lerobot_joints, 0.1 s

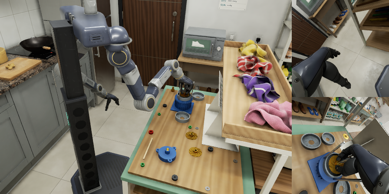R joints 16 27 -40 88 -5 -79 37, 558 -134 938, 0 -1 -100, 98 -20 0, 13, tips 15 32 124, 23 60 126, 6 60 125, -10 42 58, -22 41 53. L joints 2 -39 12 80 36 -5 -27, 191 289 669, 0 0 -100, -96 -29 0, 96, tips 15 12 123, 21 -106 124, 4 -106 125, -13 -107 122, -28 -104 102. Torso joints 685. Base. Camera -243 -1087 1655, 40 75 -53, 89 -46 2
{"right_j1.pos": 15.6, "right_j2.pos": 27.4, "right_j3.pos": -40.1, "right_j4.pos": 87.5, "right_j5.pos": -5.0, "right_j6.pos": -78.8, "right_j7.pos": 37.0, "right_grip.pos": 13, "right_thumb_x.pos": 15.1, "right_thumb_y.pos": 32.2, "right_thumb_z.pos": 124.4, "right_index_x.pos": 23.5, "right_index_y.pos": 60.4, "right_index_z.pos": 125.8, "right_middle_x.pos": 6.3, "right_middle_y.pos": 59.9, "right_middle_z.pos": 125.4, "right_ring_x.pos": -9.8, "right_ring_y.pos": 41.9, "right_ring_z.pos": 57.7, "right_little_x.pos": -21.6, "right_little_y.pos": 41.1, "right_little_z.pos": 52.5, "left_j1.pos": 2.2, "left_j2.pos": -39.5, "left_j3.pos": 12.4, "left_j4.pos": 80.0, "left_j5.pos": 36.2, "left_j6.pos": -5.3, "left_j7.pos": -27.1, "left_grip.pos": 100, "left_thumb_x.pos": 15.0, "left_thumb_y.pos": 12.0, "left_thumb_z.pos": 123.1, "left_index_x.pos": 21.1, "left_index_y.pos": -105.7, "left_index_z.pos": 124.2, "left_middle_x.pos": 4.0, "left_middle_y.pos": -106.2, "left_middle_z.pos": 125.3, "left_ring_x.pos": -12.6, "left_ring_y.pos": -106.9, "left_ring_z.pos": 121.5, "left_little_x.pos": -28.2, "left_little_y.pos": -104.4, "left_little_z.pos": 102.2, "t1.pos": 685.5, "forward.pos": 0.0, "left.pos": 0.0, "turn_left.pos": 0.0}

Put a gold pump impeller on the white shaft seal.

{"right_j1.pos": 15.7, "right_j2.pos": 26.5, "right_j3.pos": -40.2, "right_j4.pos": 86.6, "right_j5.pos": -5.7, "right_j6.pos": -77.0, "right_j7.pos": 37.3, "right_grip.pos": 0, "right_thumb_x.pos": 15.2, "right_thumb_y.pos": 38.2, "right_thumb_z.pos": 123.4, "right_index_x.pos": 23.5, "right_index_y.pos": 56.4, "right_index_z.pos": 124.8, "right_middle_x.pos": 6.3, "right_middle_y.pos": 57.9, "right_middle_z.pos": 124.4, "right_ring_x.pos": -10.0, "right_ring_y.pos": 41.3, "right_ring_z.pos": 57.3, "right_little_x.pos": -21.0, "right_little_y.pos": 40.7, "right_little_z.pos": 52.9, "left_j1.pos": 2.2, "left_j2.pos": -39.5, "left_j3.pos": 12.4, "left_j4.pos": 80.0, "left_j5.pos": 36.2, "left_j6.pos": -5.3, "left_j7.pos": -27.1, "left_grip.pos": 100, "left_thumb_x.pos": 15.0, "left_thumb_y.pos": 12.0, "left_thumb_z.pos": 123.1, "left_index_x.pos": 21.1, "left_index_y.pos": -105.7, "left_index_z.pos": 124.2, "left_middle_x.pos": 4.0, "left_middle_y.pos": -106.2, "left_middle_z.pos": 125.3, "left_ring_x.pos": -12.6, "left_ring_y.pos": -106.9, "left_ring_z.pos": 121.5, "left_little_x.pos": -28.2, "left_little_y.pos": -104.4, "left_little_z.pos": 102.2, "t1.pos": 685.5, "forward.pos": -0.1, "left.pos": 0.0, "turn_left.pos": 0.0}
